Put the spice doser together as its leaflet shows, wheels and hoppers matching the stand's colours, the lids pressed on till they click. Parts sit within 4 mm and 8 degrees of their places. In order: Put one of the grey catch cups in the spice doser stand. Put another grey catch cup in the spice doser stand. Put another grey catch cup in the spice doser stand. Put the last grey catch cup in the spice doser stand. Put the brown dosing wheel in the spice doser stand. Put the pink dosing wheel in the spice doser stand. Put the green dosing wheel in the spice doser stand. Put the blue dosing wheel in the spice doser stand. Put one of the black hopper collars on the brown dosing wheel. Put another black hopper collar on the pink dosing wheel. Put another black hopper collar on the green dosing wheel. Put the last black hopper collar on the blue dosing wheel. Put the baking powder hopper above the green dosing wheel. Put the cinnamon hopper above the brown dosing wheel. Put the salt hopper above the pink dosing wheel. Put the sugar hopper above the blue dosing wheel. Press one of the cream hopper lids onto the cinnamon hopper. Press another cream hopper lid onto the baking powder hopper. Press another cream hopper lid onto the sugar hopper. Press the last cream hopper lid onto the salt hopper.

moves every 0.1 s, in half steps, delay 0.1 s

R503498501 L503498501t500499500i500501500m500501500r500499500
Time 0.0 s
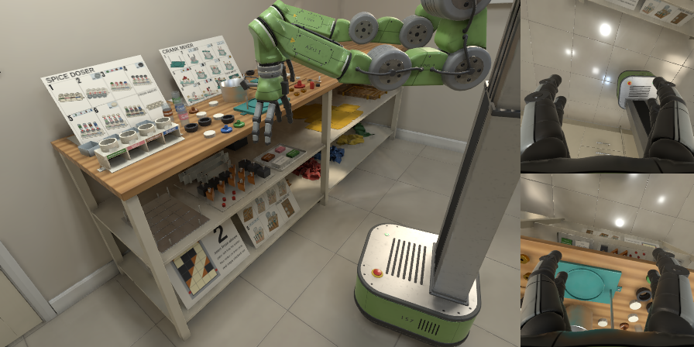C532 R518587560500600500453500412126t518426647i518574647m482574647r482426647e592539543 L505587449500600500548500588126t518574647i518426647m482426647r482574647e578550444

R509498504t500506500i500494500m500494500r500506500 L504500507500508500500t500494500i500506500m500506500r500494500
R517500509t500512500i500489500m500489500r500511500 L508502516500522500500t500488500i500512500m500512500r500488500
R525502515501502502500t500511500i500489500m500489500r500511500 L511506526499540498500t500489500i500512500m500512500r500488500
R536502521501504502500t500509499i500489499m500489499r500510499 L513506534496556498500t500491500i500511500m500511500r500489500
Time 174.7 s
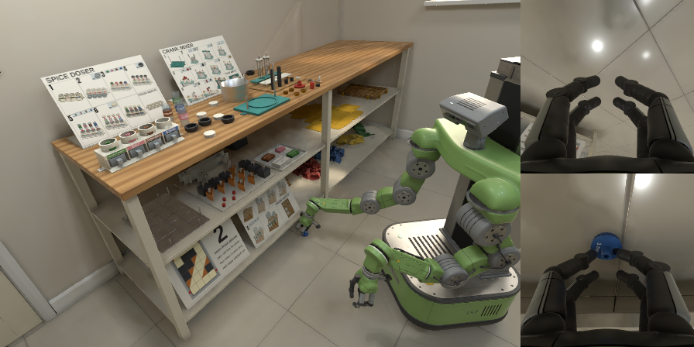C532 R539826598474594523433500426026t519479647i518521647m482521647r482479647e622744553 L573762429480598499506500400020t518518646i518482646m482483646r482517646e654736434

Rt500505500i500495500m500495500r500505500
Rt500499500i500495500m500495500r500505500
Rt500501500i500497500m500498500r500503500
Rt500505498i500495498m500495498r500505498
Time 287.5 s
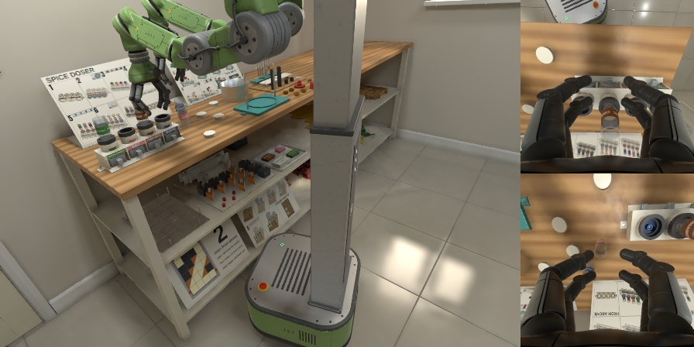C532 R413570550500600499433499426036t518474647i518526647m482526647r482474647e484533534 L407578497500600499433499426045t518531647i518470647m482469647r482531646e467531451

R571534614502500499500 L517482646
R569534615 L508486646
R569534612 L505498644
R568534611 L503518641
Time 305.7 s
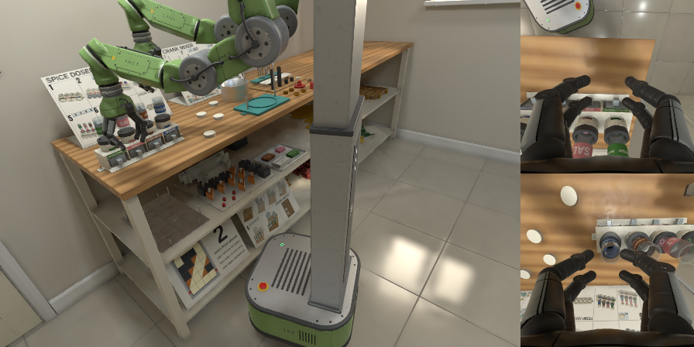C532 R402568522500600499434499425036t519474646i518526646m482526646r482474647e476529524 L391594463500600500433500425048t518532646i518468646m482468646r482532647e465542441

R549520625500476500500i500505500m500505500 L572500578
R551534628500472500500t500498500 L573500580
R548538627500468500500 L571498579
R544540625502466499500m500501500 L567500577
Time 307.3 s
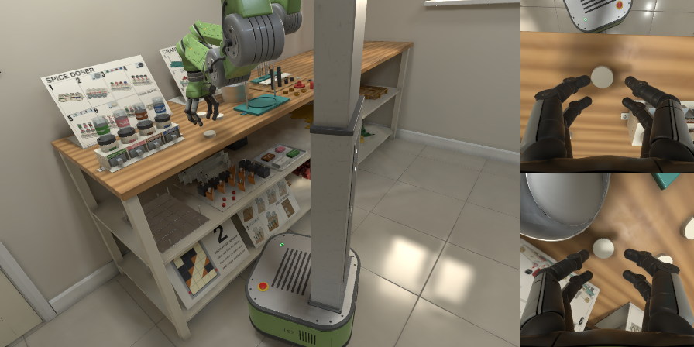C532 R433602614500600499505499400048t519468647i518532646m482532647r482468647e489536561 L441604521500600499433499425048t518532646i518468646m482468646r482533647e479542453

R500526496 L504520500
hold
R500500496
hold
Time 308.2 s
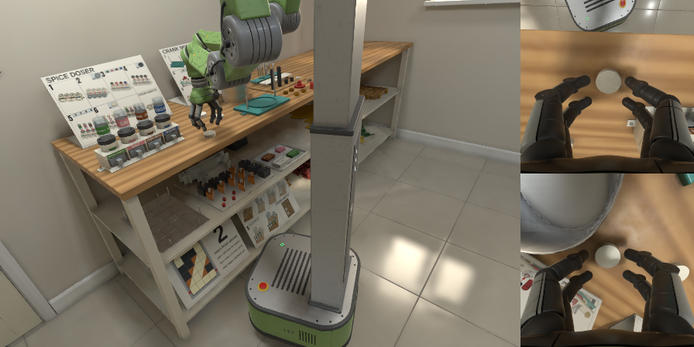C532 R434609615500600500505500400048t519468647i518532646m482532647r482468647e489538561 L442608522500600500433500426048t518532646i518468646m482468646r482533647e479544454

hold
hold
R501512497 L502512499
R500524496 L502524499
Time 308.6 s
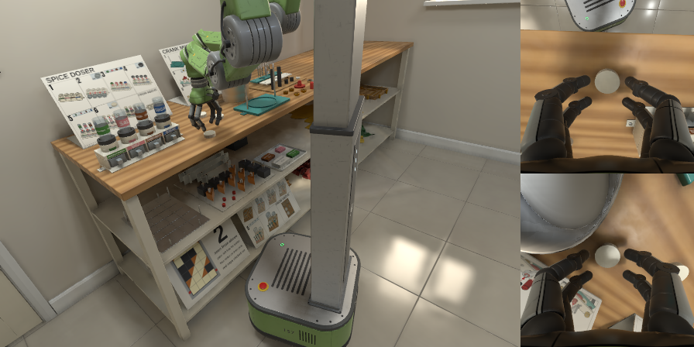C532 R434609615500600500505500400048t519468647i518532646m482532647r482468647e489538561 L442609522500600500433500425048t518532646i518468646m482468646r482533647e479544454

R500532496 L502532499
R500532496502498499500 L501532497
R501526497 L501528497
R501516497 L501520497
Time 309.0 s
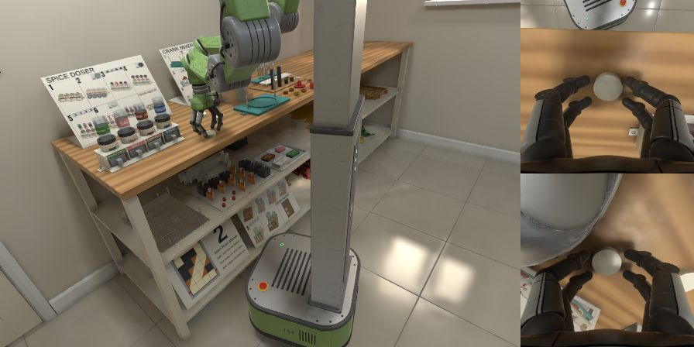C532 R433616614500600500506500400048t519468647i518532646m482532647r482468647e489540562 L442615522500600500433500426048t518532646i518468646m482468646r482533647e479546454

hold
R502502496
hold
hold
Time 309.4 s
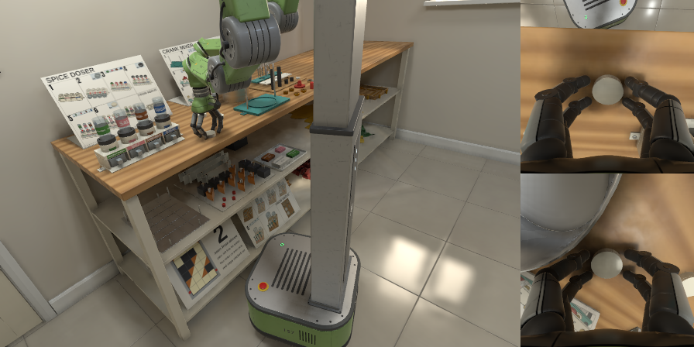C532 R433617614500600500506500400048t519468647i518532646m482532646r482468647e488540562 L442617522500600500433500425048t518532646i518468646m482468646r482533647e479547454

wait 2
Rt500506500i500495500m500495500r500506500 Lt500495500i500505500m500505500r500494500
Rt500512500i500489500m500489500r500511500 Lt500489500i500511500m500511500r500489500
Rt500513500i500488500m500488500r500512500 Lt500488500i500512500m500512500r500488500
Rt500506500i500494500m500490500r500505500 Lt500497499i500505499m500505499r500495499
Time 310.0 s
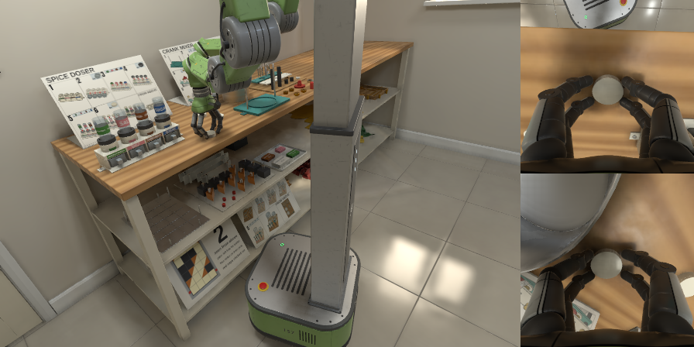C532 R433617614500600500506500400034t519476647i518526646m482526647r482474647e489540562 L442617522500600500433500425035t518525646i518474646m482474646r482526647e479547454

Ri500499500m500499500 Lt500488495i500519493m500519493r500481493
R502500499t500513495i500483494m500483494r500518494 Lt500476489i500534483m500534483r500466483
Rt500525489i500467485m500468485r500534484 Lt500469485i500542476m500542476r500457475
Rt500531484i500458477m500458477r500542477 Li500540478m500540478r500458477
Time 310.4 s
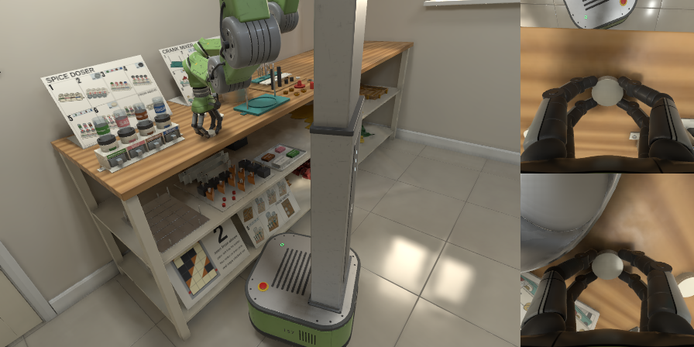C532 R433617614500600500506500400027t519480647i518523646m482523646r482478646e489540562 L442617522500600500433500425026t519521645i518479645m482479645r482522645e479547454

R501486497 L501490497t499472486r500459477
R500466496t499527486i500461478r500539478 L499474494
R495442484501502502500t498526487i500462480m500462480r500539479 L490456483
R488422465499504503500r500537480 L477446465501500502500
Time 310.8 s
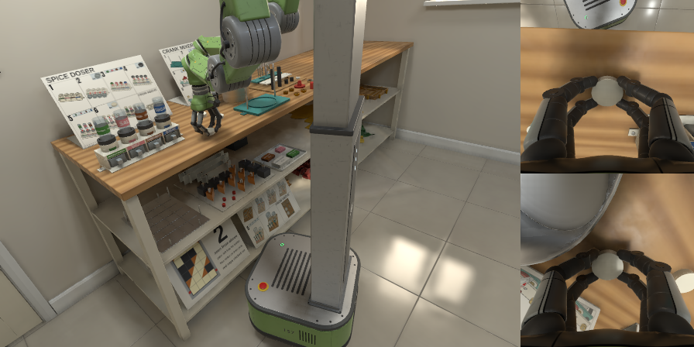C532 R433613614500600500506500400023t521482646i518521646m482521646r482479646e489540561 L442614522500600500433500426025t520520645i518479645m482479645r482521645e479546454

R478412441499508503500 L462444444502500503500
R468412419499512503500 L449450426502500503500
R462420402500516504500t497525488i500463481m500464481r500536481 L440458415503500505500
R457428393499520505500 L436466412504500507500
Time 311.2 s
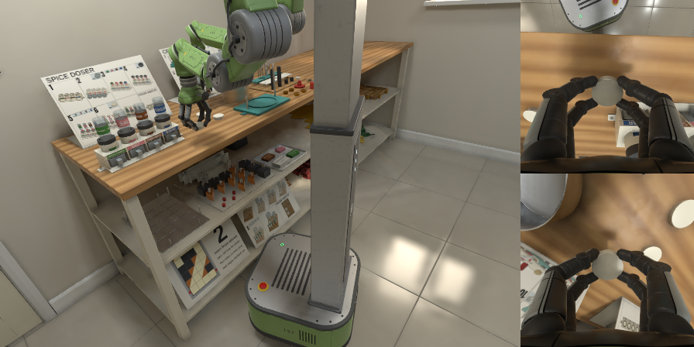C532 R428597602497600501499501400023t521482646i518521646m482521646r482479646e491538555 L433603510498600503433501426025t520520645i518479645m482479645r482521645e480544447

R457436388498522508500 L436470412504498507500
R455442385498524508500 L435474411504500507500
R456448384501526509500e500488453 L435478411505500509500e507512477
R454452383502528511500e497488455 L435480411505500509500
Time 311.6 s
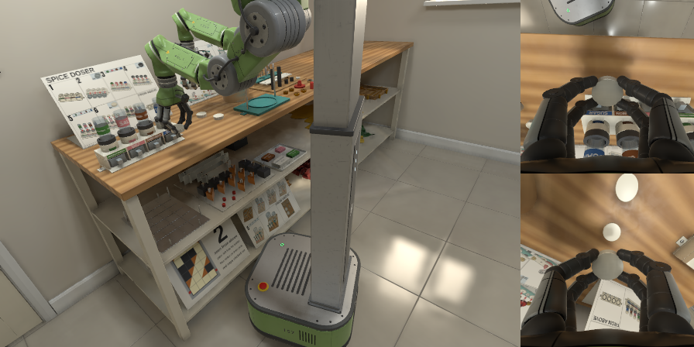C532 R419584579492600502483501401023t520482646i518521646m482521646r482479646e492538545 L420597492494600507433501426025t520521645i518479645m482479645r482521645e482544440

R454454381502530511500e494492455 L435480411505500509500
R453456379502530511500 L435482411505500509500
R453458379502530511500 L434482409506500510500
R454462381502530511500 L434482409506500510500
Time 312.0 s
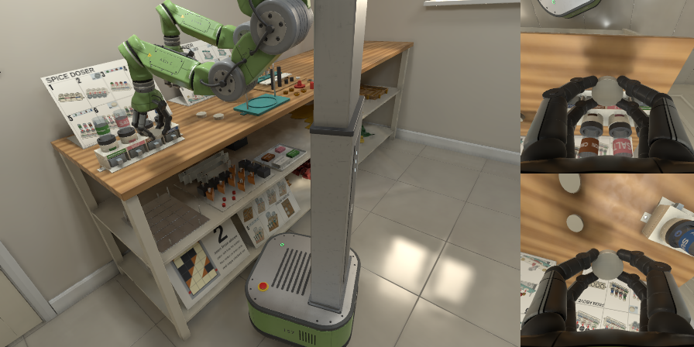C532 R409575555485599507463501407023t520482646i518521646m482521646r482479646e491537535 L406593475488599512433501426025t520521645i518479645m482479645r482521645e483546437

R454464381503528510500 L433482412505500509500
R453466379503528510500 L433482412505500509500
R453472379503526510500i501463481m501464481r501536481 L435484411505498509500
R453476379505524509500i501463481m501464481r501536481 L435482411504498507500
